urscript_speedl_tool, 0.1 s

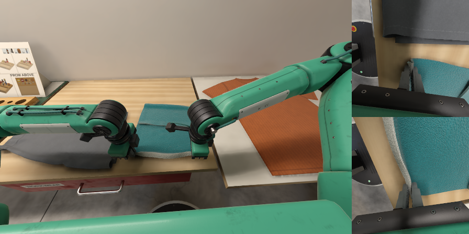R 73 422 219, 0 100 4, 1 -4 100, 8. L -169 422 220, 0 100 6, 3 -6 100, 5. Base. Camera 587, 0 71 70, 100 0 0

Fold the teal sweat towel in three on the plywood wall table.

speedl(in_tool([0.004, 0.003, 0.000, -0.03, 0.02, -0.01]), a=5) # right
rq_move(244) # right
speedl(in_tool([-0.005, 0.005, -0.007, 0.00, 0.00, 0.00]), a=5) # left
rq_move(243) # left
set_base([0.000, 0.000, 0.00])
